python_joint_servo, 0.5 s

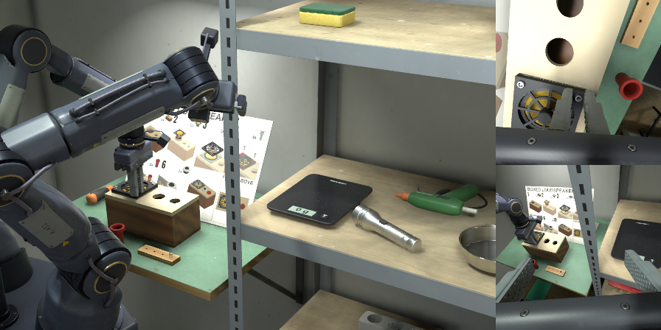R joints 5 -37 -10 105 23 70 128, 298 -284 480, 72 48 -50, 51 -86 -9, 110. L joints -32 39 -30 94 -2 53 114, 489 148 123, 0 0 -100, -96 -28 0, 14. Torso joints 479. Base. Camera -610 -1095 876, 72 57 -39, 62 -79 -2
right.servo_j([0.089, -0.646, -0.177, 1.827, 0.406, 1.225, 2.233])
right.gripper.move(0.110)
left.servo_j([-0.552, 0.684, -0.520, 1.646, -0.031, 0.925, 1.997])
left.gripper.move(0.014)
torso.move(0.479)
base.move(0.000, 0.000, 0.000)

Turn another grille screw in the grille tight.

left.servo_j([-0.498, 0.667, -0.440, 1.647, -0.100, 0.929, 1.726])
left.gripper.move(0.000)
